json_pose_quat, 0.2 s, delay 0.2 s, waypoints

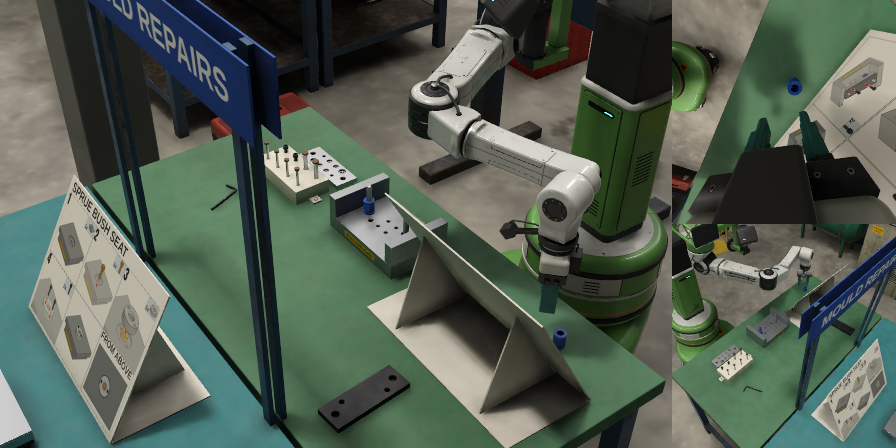R 638 513 956, 0 0 -100, 71 70 0, 43. Base. Camera 1597 1390 2103, -40 -68 -61, -85 52 -3
{"arm": {"position": [0.638, 0.513, 0.956], "rotation": [0.000, -0.384, -0.923, 0.002], "gripper": 0.043}, "base": [0.000, 0.000, 0.000]}

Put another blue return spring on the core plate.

{"arm": {"position": [0.632, 0.547, 0.934], "rotation": [0.000, -0.361, -0.933, -0.002]}}
